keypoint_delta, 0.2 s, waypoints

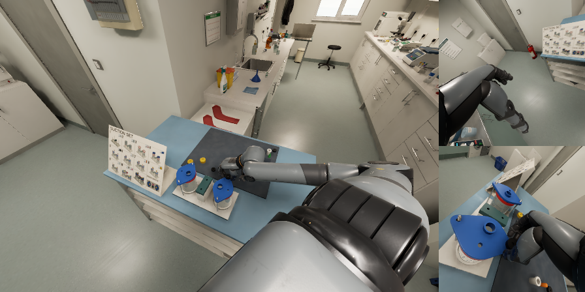R 41 660 446, 1 100 0, -85 1 53, 32, tips 17 23 123, 26 71 124, 6 71 125, -13 40 65. L -577 225 -126, 0 100 0, 62 0 -79, 96, tips 17 13 122, 29 -106 123, 6 -107 125, -18 -107 121. Base. Head -38 45. Camera 826, 0 71 71, 100 0 0

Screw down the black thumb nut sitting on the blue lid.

R503499504507499523492500479t500500500i500500500m500500500r500500501 L499500500500501500500501500 B500500500 E500500
